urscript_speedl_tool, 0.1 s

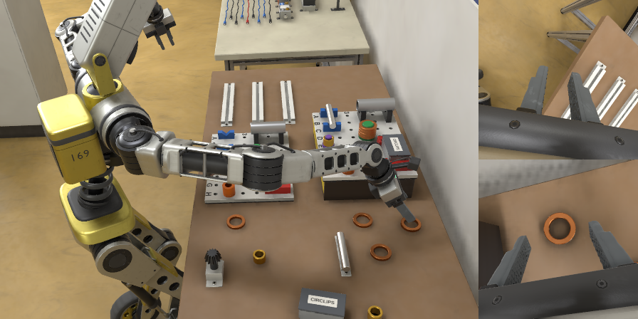R 372 904 939, 56 83 -1, -2 0 -100, 72. L -307 752 1673, 15 94 31, 92 -25 31, 26. Base. Camera 976, -4 61 79, 100 6 0

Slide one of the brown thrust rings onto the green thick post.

speedl(in_tool([-0.027, -0.003, 0.043, 0.00, 0.00, 0.00]), a=5) # right
rq_move(89) # right
speedl(in_tool([0.000, 0.000, 0.000, 0.00, 0.00, 0.00]), a=5) # left
rq_move(194) # left
set_base([0.000, 0.000, 0.00])
